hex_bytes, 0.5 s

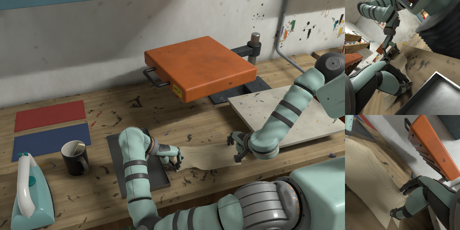R 210 802 832, -8 97 24, -30 -26 92, 47, tips 10 9 105, 18 69 106, 3 69 106. L 2 818 768, 23 97 6, -93 23 -27, 0, tips 13 -32 104, 18 -45 105, 3 -45 105. Camera 832, -1 61 79, 100 1 0

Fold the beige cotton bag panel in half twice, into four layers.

84B76F7BF7D180F8036CD80C7FE800800800800800800800800801800800800800FFF800800800800800800800800800
